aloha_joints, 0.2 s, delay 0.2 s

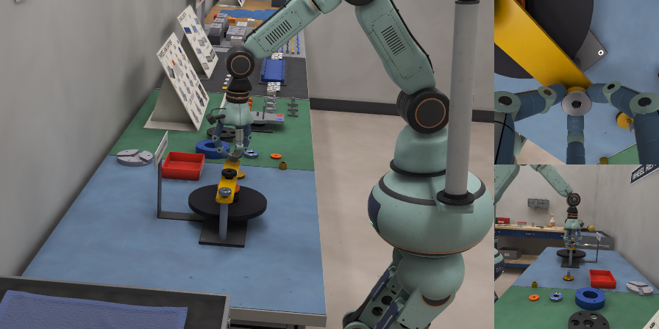R joints -8 23 104 -1 46 80, 475 70 997, 1 0 -100, 33 -94 0, 24, tips 0 -20 146, 17 11 146, -18 9 145. Torso joints 301. Base. Camera 353 1841 1648, 4 -93 -36, -100 -7 6
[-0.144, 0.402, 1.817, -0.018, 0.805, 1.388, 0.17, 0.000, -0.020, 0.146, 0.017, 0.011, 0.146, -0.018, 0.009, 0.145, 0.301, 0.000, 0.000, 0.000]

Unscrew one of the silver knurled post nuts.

[-0.146, 0.402, 1.812, -0.023, 0.815, 0.512, 0.06, 0.000, -0.010, 0.140, 0.005, 0.002, 0.139, -0.004, 0.002, 0.139, 0.301, 0.000, 0.000, 0.000]
